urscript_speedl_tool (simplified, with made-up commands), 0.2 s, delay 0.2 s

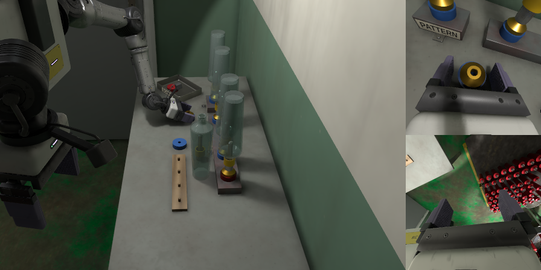R -208 375 381, 0 100 0, -15 0 -99, 94. L -46 886 1385, 88 44 18, 20 0 -98, 74. Base. Camera 915, 1 59 81, 100 -2 0

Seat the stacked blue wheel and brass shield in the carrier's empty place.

right: speedl(in_tool([0.000, 0.000, 0.000, 0.00, 0.00, 0.00]), a=5)
right: rq_move(0)
left: speedl(in_tool([0.000, 0.000, 0.005, -0.01, 0.00, 0.00]), a=5)
left: rq_move(159)
set_base([0.000, 0.000, 0.00])
